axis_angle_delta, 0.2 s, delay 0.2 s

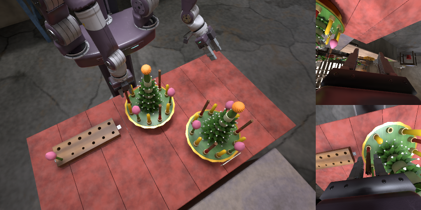R 322 -74 993, 1 0 -100, 0 100 0, 32. L 388 393 1069, 62 38 -68, -52 86 1, 56. Base. Camera 766 -149 1662, -40 23 -89, 50 86 0

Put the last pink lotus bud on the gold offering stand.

right position: 0.0 0.0 4.7; rotation: 0.66 -0.75 0.03 0.2
left position: 0.0 0.0 0.0; rotation: 1.00 0.03 0.01 0.1
base: 0.0 0.0 0.0
